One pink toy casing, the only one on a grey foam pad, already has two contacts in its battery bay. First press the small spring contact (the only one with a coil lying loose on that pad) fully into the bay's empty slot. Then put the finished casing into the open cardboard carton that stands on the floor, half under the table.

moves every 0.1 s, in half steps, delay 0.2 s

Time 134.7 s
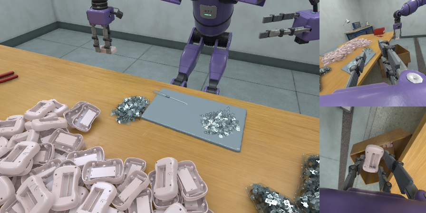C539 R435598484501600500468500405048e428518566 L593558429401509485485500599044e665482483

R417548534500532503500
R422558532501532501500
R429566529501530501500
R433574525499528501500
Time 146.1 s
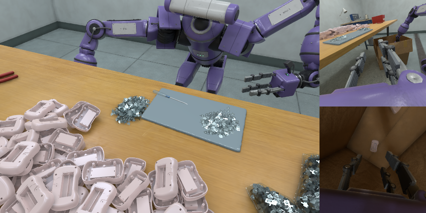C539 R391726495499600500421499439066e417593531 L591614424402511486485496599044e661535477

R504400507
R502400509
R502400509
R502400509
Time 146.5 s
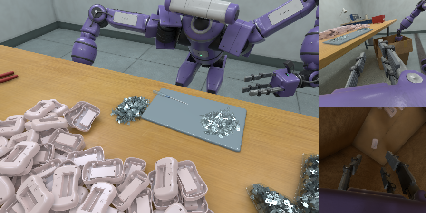C539 R392704497499600500421499439066e420581548 L591614424402511486485496599044e661535477

R501400507e522482558
R500400508e522488555
R502400509e521490548
R502400509e520490541
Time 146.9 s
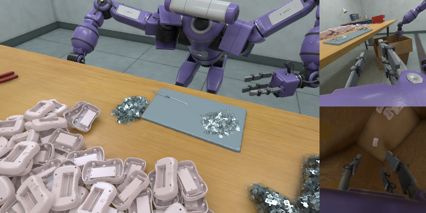C539 R392682499499600500421499439066e425574562 L591614424402511486485496599044e661535477

R502402509e518490532
R501418507e514494525
R500438506
R500466503
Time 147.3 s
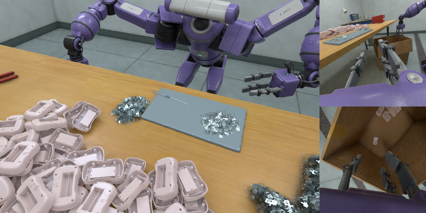C539 R393661501499600499421499439066e430572572 L591614424402511486485496599044e661535477

hold
R499500499501500499500
hold
hold
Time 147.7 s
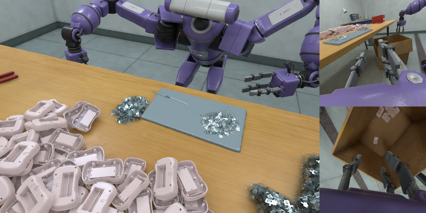C539 R393652501500600500421499439066e431571575 L591614424402511486485496599044e661535477

hold
hold
hold
hold
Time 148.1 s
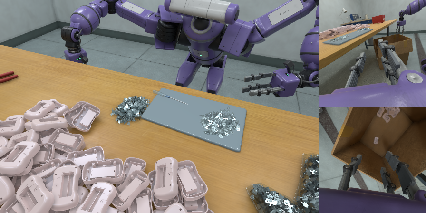C539 R393652501500600500421500439066e431571574 L591614424402511486485496599044e661535477

hold
hold
hold
hold
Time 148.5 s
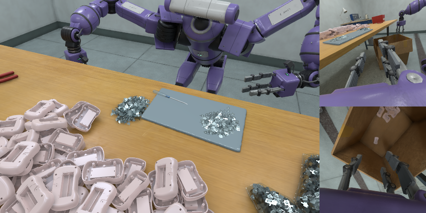C539 R393652501500600500421500439066e431571574 L591614424402511486485496599044e661535477

hold
hold
hold
hold
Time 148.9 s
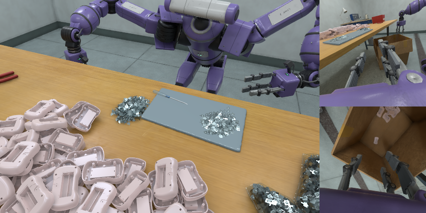C539 R393652501500600500421500439066e431571574 L591614424402511486485496599044e661535477

done
